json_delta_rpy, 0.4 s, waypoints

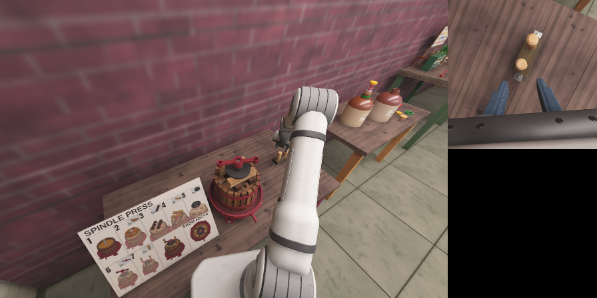R 666 -300 159, 28 -19 -94, -63 -78 -3, 43. Base. Camera 5 137 833, 72 -11 -69, -15 -99 0

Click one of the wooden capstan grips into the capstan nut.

{"arm": {"position": {"x": 47.7, "y": -70.4, "z": -60.1}, "rotation": {"roll": -5.2, "pitch": -3.5, "yaw": 3.9}}}
